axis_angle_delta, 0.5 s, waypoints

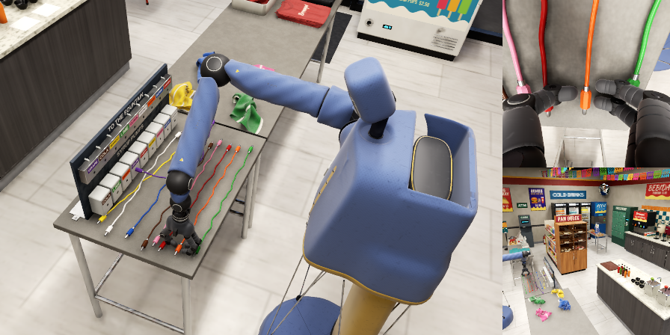R 633 107 2, 1 7 -100, -100 4 -1, 25, tips 0 -25 158, 15 23 159, -15 23 160. Base. Camera 150 1082 1547, 16 -69 -71, -95 -30 8

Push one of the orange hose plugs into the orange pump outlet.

position: 0.0 0.1 -0.1; rotation: 0.29 0.95 -0.11 0.1; gripper: 1.2; thumb: 0.0 0.7 0.0; index: 0.0 -0.7 0.1; middle: 0.0 -0.8 0.0
base: 0.0 0.0 0.0
